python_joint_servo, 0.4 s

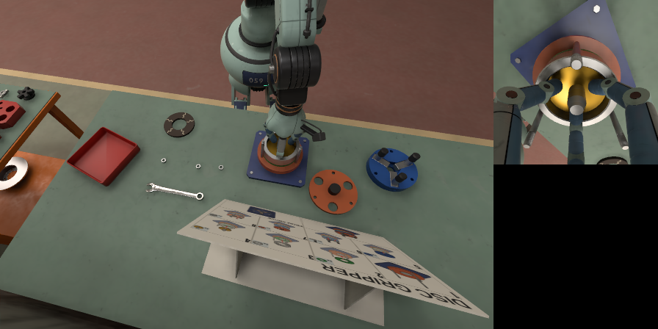R joints -5 20 106 0 44 77, 452 41 78, 0 1 -100, 31 -95 -1, 35, tips 0 -27 146, 22 13 147, -21 13 146. Torso joints 224. Base. Camera 806 -47 614, -48 -2 -88, 1 100 -2
arm.servo_j([-0.080, 0.358, 1.842, -0.002, 0.773, 1.339])
arm.gripper.move(0.035)
arm.move_thumb(0.000, -0.027, 0.146)
arm.move_index(0.022, 0.013, 0.147)
arm.move_middle(-0.021, 0.013, 0.146)
torso.move(0.224)
base.move(0.000, 0.000, 0.000)

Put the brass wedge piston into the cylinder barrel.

arm.servo_j([-0.084, 0.337, 1.835, -0.009, 0.800, 1.347])
arm.gripper.move(0.043)
arm.move_thumb(0.000, -0.030, 0.146)
arm.move_index(0.027, 0.015, 0.146)
arm.move_middle(-0.030, 0.016, 0.147)
